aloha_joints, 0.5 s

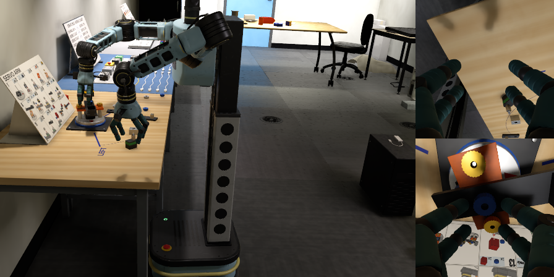R joints 89 20 -99 87 -95 79 157, 499 -37 109, 8 0 -100, -2 100 0, 36, tips 18 -26 130, 19 26 131, -19 25 131, -19 -25 131. L joints 31 121 -55 123 115 -63 162, 280 438 136, -6 -17 -98, 94 -34 0, 54, tips 19 35 131, 19 -35 131, -19 -35 131, -19 35 131. Torso joints 698. Base. Camera 201 1788 674, -12 -92 -37, -99 11 6
[0.538, 2.113, -0.953, 2.152, 2.005, -1.092, 2.834, 0.49, 0.019, 0.035, 0.131, 0.019, -0.035, 0.131, -0.019, -0.035, 0.131, -0.019, 0.035, 0.131, 1.554, 0.353, -1.723, 1.526, -1.658, 1.378, 2.737, 0.32, 0.018, -0.026, 0.130, 0.019, 0.026, 0.131, -0.019, 0.025, 0.131, -0.019, -0.025, 0.131, 0.698, 0.000, 0.000, 0.000]

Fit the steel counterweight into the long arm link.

[0.538, 2.113, -0.953, 2.152, 2.005, -1.092, 2.834, 0.49, 0.019, 0.035, 0.131, 0.019, -0.035, 0.132, -0.019, -0.035, 0.132, -0.019, 0.035, 0.132, 1.591, 0.359, -1.693, 1.537, -1.625, 1.422, 2.734, 0.32, 0.019, -0.026, 0.131, 0.019, 0.026, 0.131, -0.019, 0.025, 0.130, -0.019, -0.025, 0.130, 0.698, 0.000, 0.000, 0.000]
